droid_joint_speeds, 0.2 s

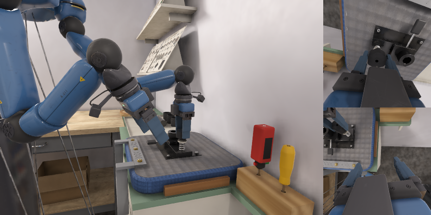R joints 19 2 129 22 -106 -33, 483 -266 219, 47 23 -85, 44 -90 0, 94. L joints -27 40 64 0 -103 -135, 594 -50 147, 1 0 -100, -30 95 0, 51. Torso joints 804. Base. Camera 491 -733 368, 3 98 -17, 100 -3 1

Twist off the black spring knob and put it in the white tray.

[0.00, 0.00, 0.00, 0.00, 0.00, 0.00, 0.00, 0.00, 0.00, -0.01, 0.00, 0.00, 0.16, 0.56, 0.000, 0.000, 0.000, 0.00]
